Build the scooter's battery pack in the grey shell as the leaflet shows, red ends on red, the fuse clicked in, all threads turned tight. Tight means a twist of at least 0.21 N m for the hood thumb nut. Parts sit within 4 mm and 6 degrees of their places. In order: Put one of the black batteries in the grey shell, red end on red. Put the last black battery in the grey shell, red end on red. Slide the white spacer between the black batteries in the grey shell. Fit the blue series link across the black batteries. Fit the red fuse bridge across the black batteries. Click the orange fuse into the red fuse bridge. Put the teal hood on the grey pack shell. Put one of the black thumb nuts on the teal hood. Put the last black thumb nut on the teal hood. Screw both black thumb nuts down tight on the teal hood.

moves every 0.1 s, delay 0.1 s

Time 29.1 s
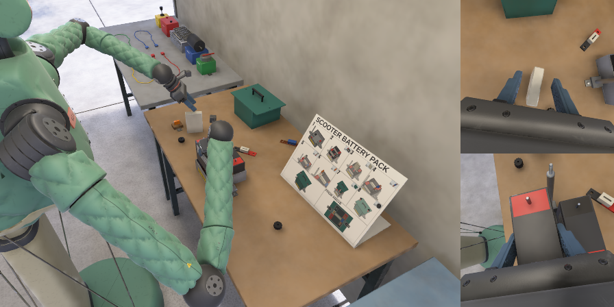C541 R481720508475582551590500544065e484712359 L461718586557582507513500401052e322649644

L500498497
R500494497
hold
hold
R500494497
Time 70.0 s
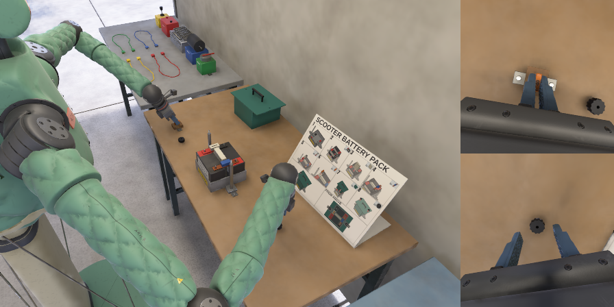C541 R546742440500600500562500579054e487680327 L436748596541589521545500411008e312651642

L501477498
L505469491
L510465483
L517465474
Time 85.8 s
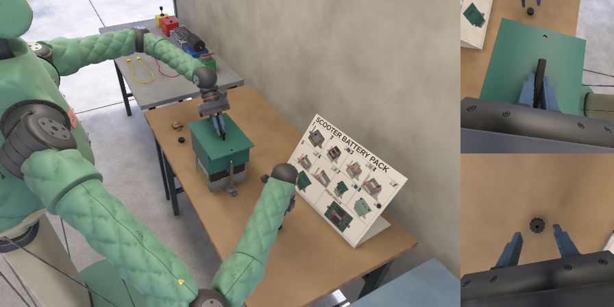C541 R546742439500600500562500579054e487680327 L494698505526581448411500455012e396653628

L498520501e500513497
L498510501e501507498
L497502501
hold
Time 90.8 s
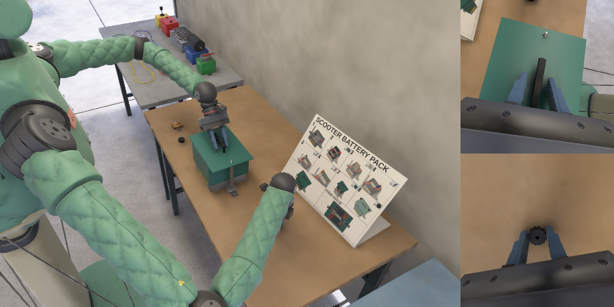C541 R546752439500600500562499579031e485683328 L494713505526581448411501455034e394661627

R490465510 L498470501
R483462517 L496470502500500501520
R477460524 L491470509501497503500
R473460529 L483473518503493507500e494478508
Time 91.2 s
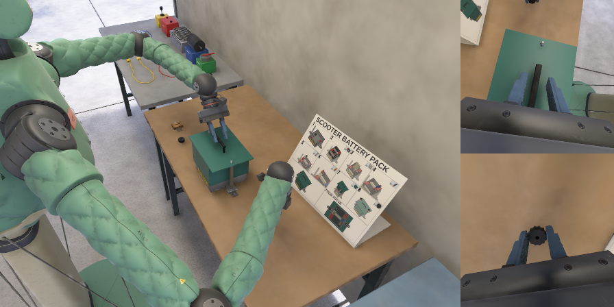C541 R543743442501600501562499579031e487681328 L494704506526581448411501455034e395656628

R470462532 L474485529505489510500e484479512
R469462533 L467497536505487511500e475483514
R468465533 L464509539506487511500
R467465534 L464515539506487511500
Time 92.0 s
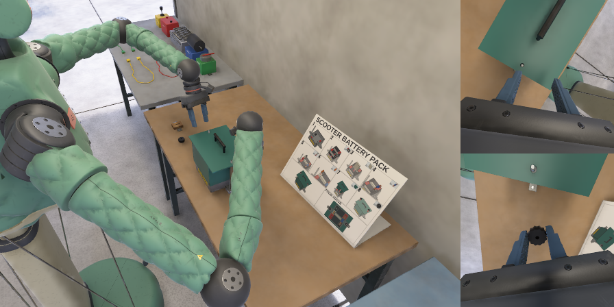C541 R518712471501600500562499579031e499680348 L471704533516594469433488427054e373646639

R469482532e522478534 L468525535508486509500
R473493527 L468527534508486508500
R483506517 L470528533509485508500
R492515507 L472530531509485507500e483504502
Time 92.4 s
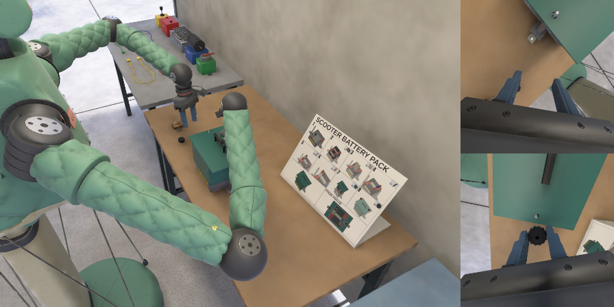C541 R505704484500600500562500579031e508671360 L458716548509598482451489413054e360646642

R498512500 L474533528509485506500e486505501
R499504498 L476535525509486506500
L482533518507490504500
L488530513505493503500
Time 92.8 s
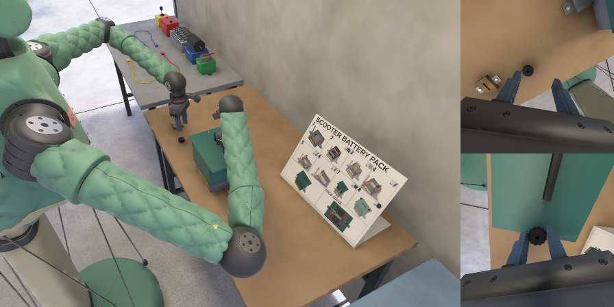C541 R503709486500600500562500579031e508673362 L447730561502600496471497404054e352648643

L493526507
L496520503
L498511500
L499502499
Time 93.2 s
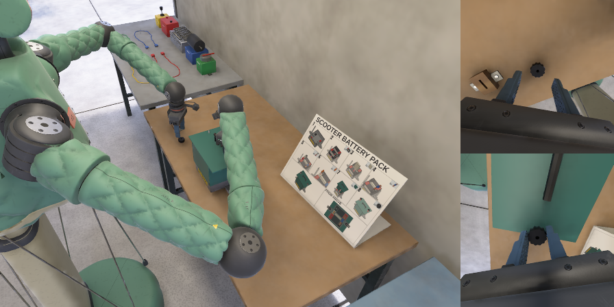C541 R503709486500600500562500579031e508673362 L444741565500600500478500403054e350653643

hold
hold
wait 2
R500499499 L500499498
R500499498 L501498497
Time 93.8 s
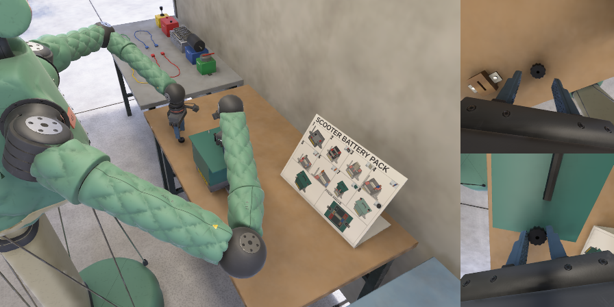C541 R503709486500600500562500579031e508673362 L444742565500600500477500403054e350653643

hold
hold
L499499499
hold
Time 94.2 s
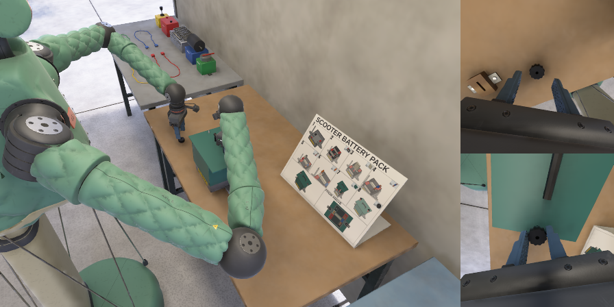C541 R504709486500600500562500579031e508673361 L444742565500600500477500403054e351653643

R499500498
R500503498
R500504498
R499505498
R499505499
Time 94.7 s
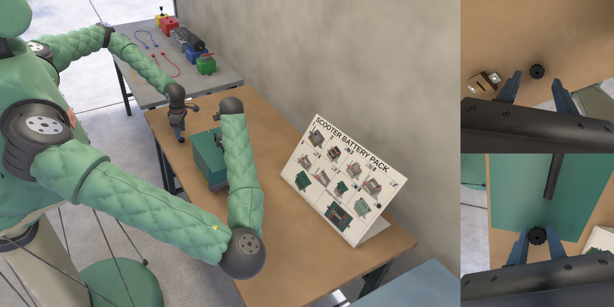C541 R504710486500600500562500579031e507674361 L444742565500600500477500403054e351653643

R499505499
R499505499
R499505499
R499505498
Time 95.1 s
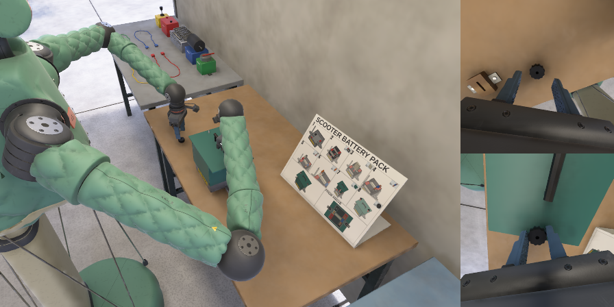C541 R504713486500600500562500579031e507675361 L444742565500600500477500403054e351653643

R499506498
R499507498
R500499499
hold
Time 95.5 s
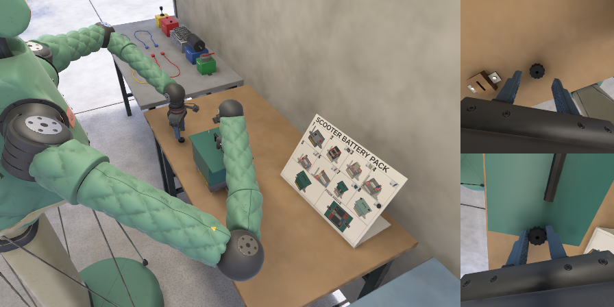C541 R504713486500600500562500579031e507675361 L444742565500600500477500403054e351653643

hold
R499499498
hold
hold
L499506499
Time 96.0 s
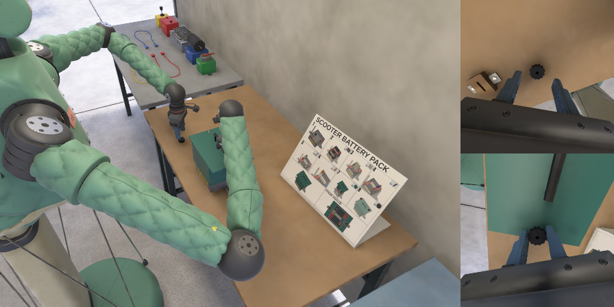C541 R504713486500600500562500579031e507675361 L444742565500600500477500403054e351653643

L499513499
L499517499
L500517499
L500515498
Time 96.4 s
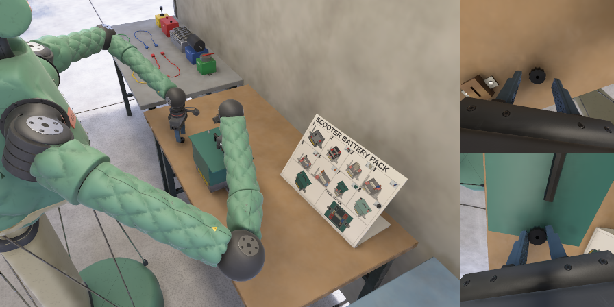C541 R504713486500600500562500579031e507675361 L444747565500600500477500403054e351655642

L499511498
L499505499
L500501499
L500499499
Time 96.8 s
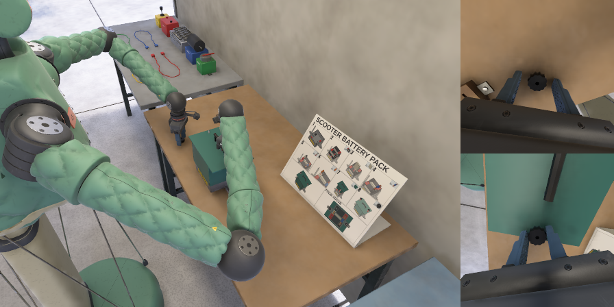C541 R504713486500600500562500579031e507675361 L444753565500600500477500403054e352658641

L500499499500499500460
L499498499500499500460
L499498499500500500460
L499498499500500500460
L500499499500500500469
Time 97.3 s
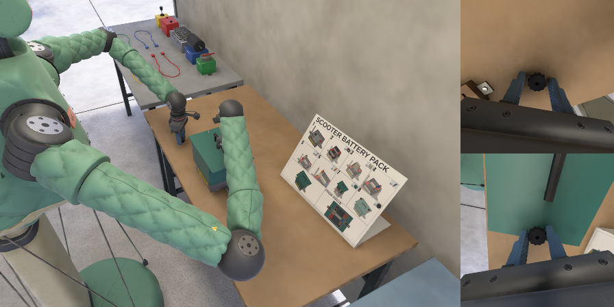C541 R504713486500600500562500579031e507675361 L444753565500600500478500402031e352658641

hold
hold
hold
L500489498
L500478498
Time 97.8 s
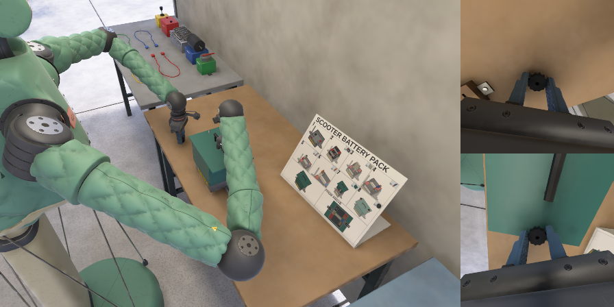C541 R504713486500600500562500579031e507675361 L444752565500600500478500402031e352658641

L503468496e507487502
L507462492e513486501
L513457487e520486500
L518455482
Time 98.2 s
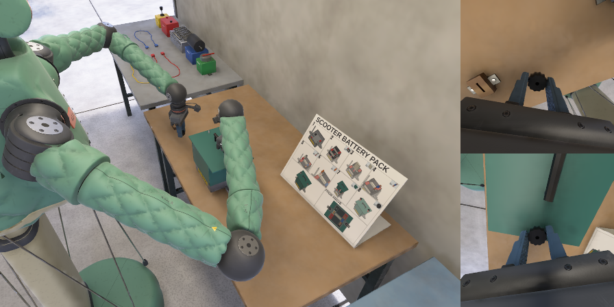C541 R504713486500600500562500579031e507675361 L446739563500600500478500402031e353653642

L522458479
L525459477
L527462475
L529464473
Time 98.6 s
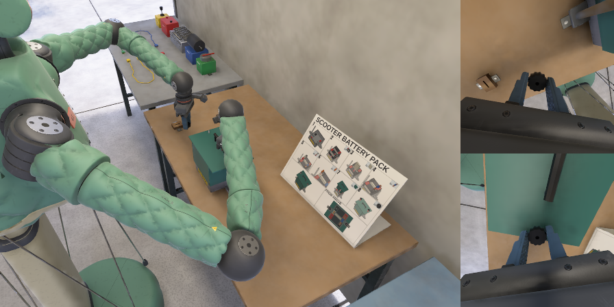C541 R504713486500600500562500579031e507675361 L456722555500600500478500402031e364648641

L530467472e547491487
L531469472e547489486
L532471471
L531476471
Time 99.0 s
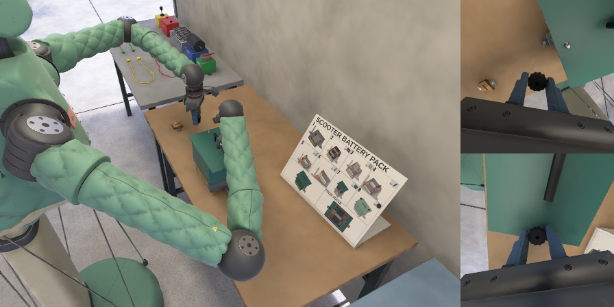C541 R504713486500600500562500579031e507675361 L469709543500600500478500402031e381644636

L527486475
L522498479
L513509487
L504515494
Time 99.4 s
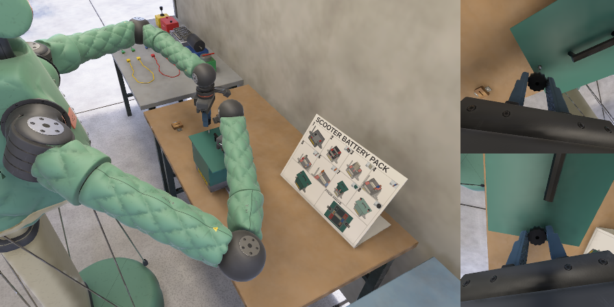C541 R504713486500600500562500579031e507675361 L480705533500600500478500402031e397643630

L499510499
hold
hold
L499499499
hold
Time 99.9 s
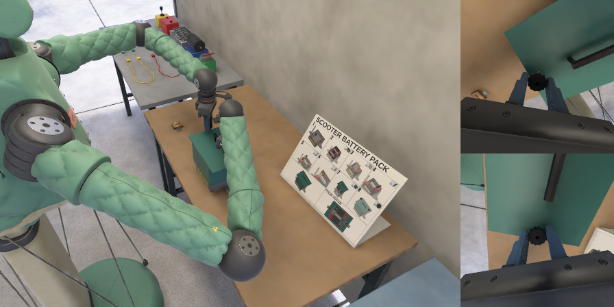C541 R504713486500600500562500579031e507675361 L480709533500600500478500402031e399645628

hold
hold
L498499500
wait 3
L499500499
L499502499
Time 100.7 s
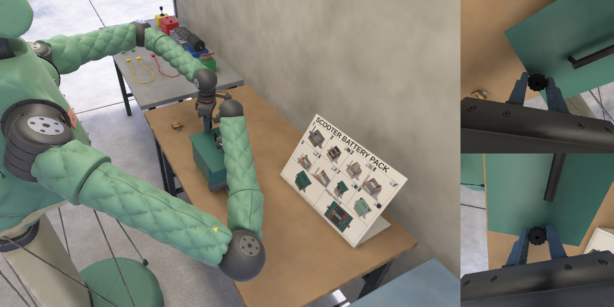C541 R504713486500600501562500579031e507675361 L480709533500600500478500402031e398646628

L499504499501500500500
L499504499
L499504499
L498505500
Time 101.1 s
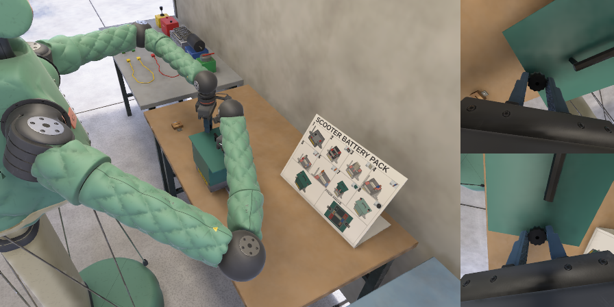C541 R504713486500600501562500579031e507675361 L480711533500600501478500402031e399646628

L498506500
L498505499
L498505499500500500500
L498507499
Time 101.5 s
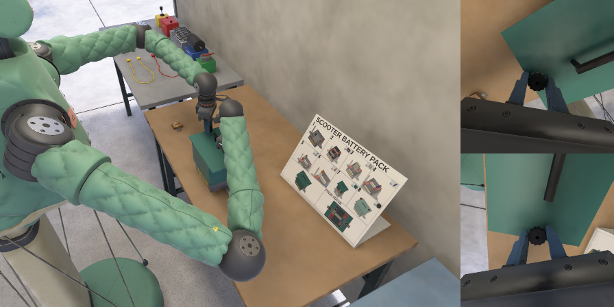C541 R504713486500600501562500579031e507675361 L480713533500600500478500402031e398647628

R499499499 L499499500
hold
hold
L498499499
hold
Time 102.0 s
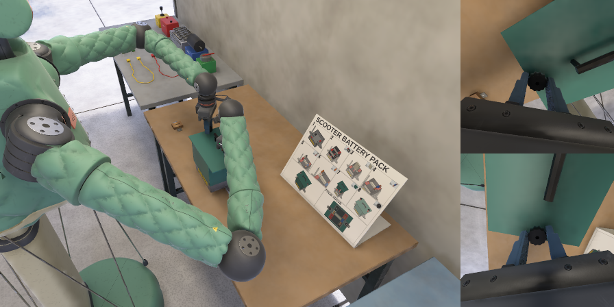C541 R504713486500600500562500579031e507675361 L480713533500600500478500402031e398648628

hold
R499499499500523500500 L498499499500523500500
R499499499500545500500 L498499499500545500500
R499499499500556500500 L498499499500555500500
R499499499500557500500 L498499499500556500500e504491499
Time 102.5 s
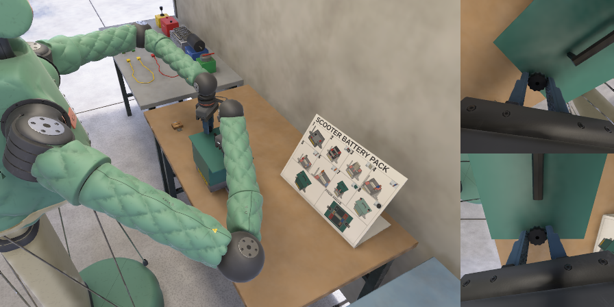C541 R504713486500600500577500564031e506677361 L480713533501600500458500409031e398647628

R499499499500557500500 L498499499500556500500
R499499499500557500500 L498499499500557500500
R499499499500557500500 L498499499500557500500
R499499499500556500500 L498499499500556500500e504493499
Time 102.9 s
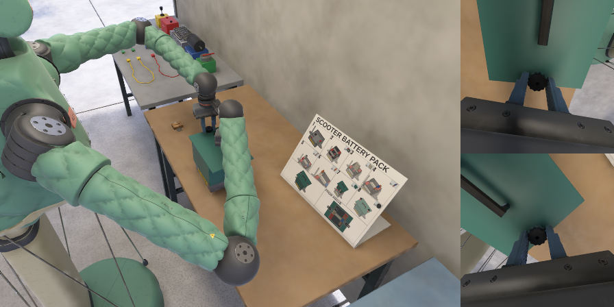C541 R504713486500600500597500477031e503684362 L480713533501600500403501476031e399643628

R499499499500556500500 L498499499500556500500
R499499499500557500500 L498499499500557500500
R498499499500556500500 L497499499500556500500e505492498
R498499499500556500500 L497499499500556500500
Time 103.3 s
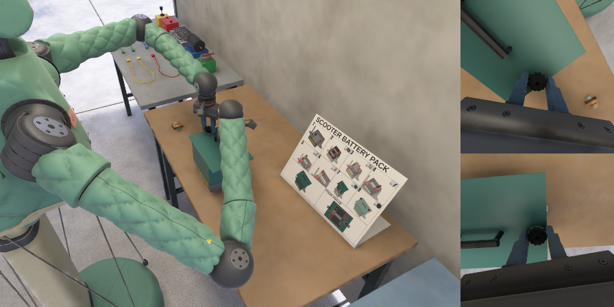C541 R504713486500600500550500413031e500691364 L480713533500600500416501554031e400639628

R498499499500555500500 L497499499500555500500
R498499499500557500500e486525513 L497499499500556500500
R498499499500557500500 L497499499500557500500
R498499499500556500500e489519512 L497499499500556500500
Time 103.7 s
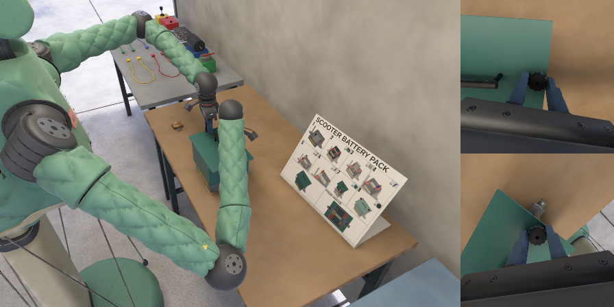C541 R504713486501600500481500402031e496701368 L481713533500600500471500596031e401635628

R498499499500557500500e494510508 L497499499500557500500
R498499499500553501500e499503505 L497499499500552500500
R498499500500533500500 L497499499500533500500
R498499500500512500500 L497499499500513500500
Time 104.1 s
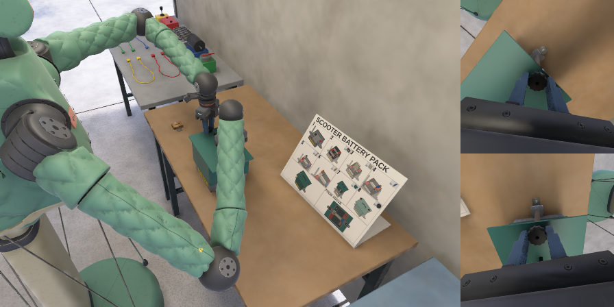C541 R504713486500600500411500455031e492706370 L480713533500600500557500582031e401632628

hold
hold
L499498500
hold
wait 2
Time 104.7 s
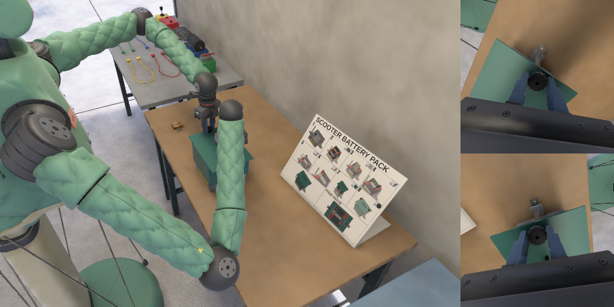C541 R504713486500600500406500465031e492706370 L480713533500600500566500575031e401632628

L499499500
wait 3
R498499500500499500510 L499499500500500500510
R498499500500497500509e505494500 L498499500500497500509
R499499500500492500500e511484496 L497499500500492500500
R500498500500477500500e516474493 L497499499500477500500
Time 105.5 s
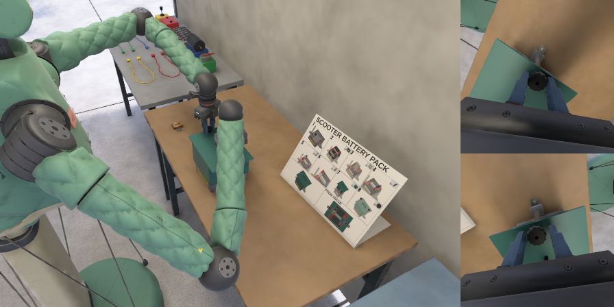C541 R503713486500600500407500464041e493706370 L480713533500600500565500576031e402632628

R499498500500462501500 L499498499500462500500
R499498499500452500500 L499498499500452500500
R499498500500448500500 L499499500500448500500
R499498500500445500500 L498499500500445500500e501507499
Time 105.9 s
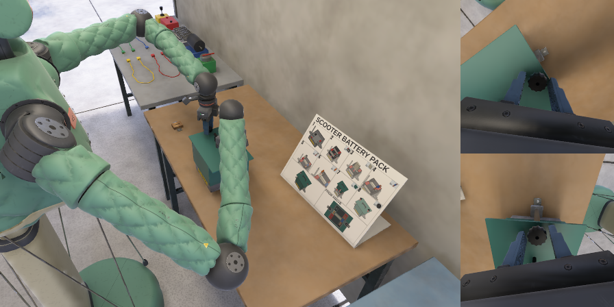C541 R504713486500600499428499431040e498696366 L480713533500600500530500595040e401635628

R499498500500443500500 L498499500500443500500
R499498500501443500500 L499499500500443500500
R498498500500444501500 L499499499500444500500
R499499499500444500500 L499499499500444500500
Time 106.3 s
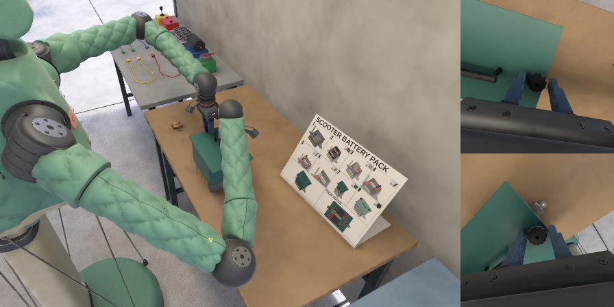C541 R504713486501600499500499400040e502687364 L480713533500600500453500588040e400637628

R499498500500444500500 L499499500500444500500e501510498
R499498500500443500500 L499499501500443500500
R499498501501444500500 L499498500500444499500
R499499500500443500500 L498499500500443500500e501511498
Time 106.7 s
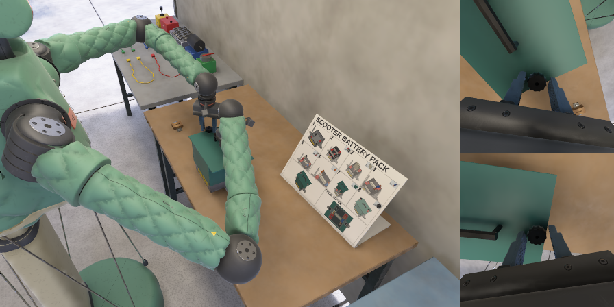C541 R504713486501600500579499439040e505680362 L480713533500600500401500516040e399641628

R499498500500444500500 L498498500500444500500
R498499500500443500500 L499498500500443500500
R498499500500443500500 L499499500500443500500
R499498500500444500500 L499500500500444500500e502510497
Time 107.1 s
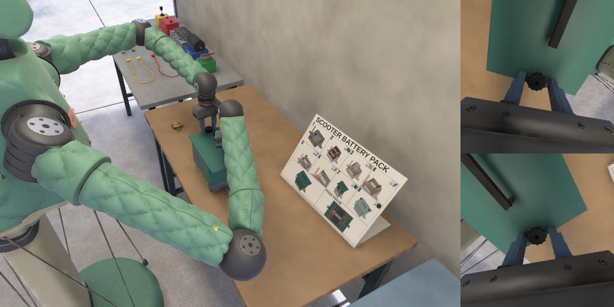C541 R504713486501600500598499518040e508674361 L480713533500600500422500438040e399645628

R499498500500443500500 L498499500501443500500
R499498500500444500500 L498499500501444500500
R498499500500444500500 L499499499500444500500
R499498500500443500500 L499498500500443500500
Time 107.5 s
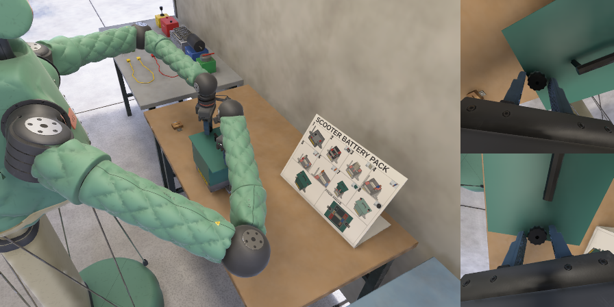C541 R504713486501600500563499577040e509668360 L480713533500600501481501402040e398649628

R499499500500444500500 L498499500500444500500e500512497
R499498500500443500500 L499499500500443499500
R498498500500443500500 L499499500500443500500
R498499500500444500500 L498499500500444500500e501513496
